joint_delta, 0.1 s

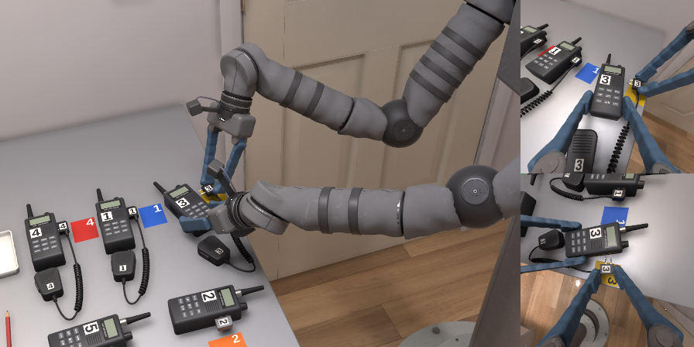R joints 33 -7 30 88 139 125 94, 633 -307 30, 39 26 -88, 32 -94 -14, 26. L joints 61 -12 -66 28 100 -45 136, 689 -226 28, 28 -72 -64, -94 -33 -5, 57. Camera 965 744 1019, -29 -70 -66, -92 38 0

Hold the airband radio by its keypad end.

R502503499492504500493490 L500500499500499501500488
